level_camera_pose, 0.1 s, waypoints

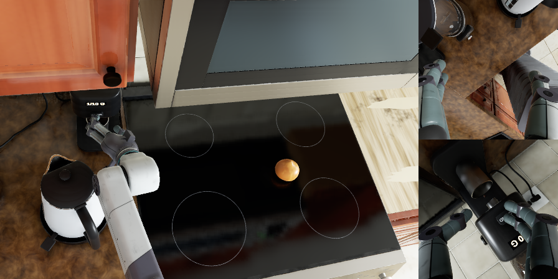R -79 973 526, -41 50 77, -83 -56 -8, 50, tips 0 -34 145, 12 33 146, -12 33 147. L -341 828 226, 0 100 0, 84 0 -54, 126, tips 0 75 145, 12 -74 147, -12 -74 147. Camera 1130, 17 87 46, 98 -20 0
R480743381459550577417444492050t500500500i500500500m500500500 L415707307500600500584500446126t500500500i500500500m500500500

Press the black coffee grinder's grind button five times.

R481744380459550577417444492050m500501500
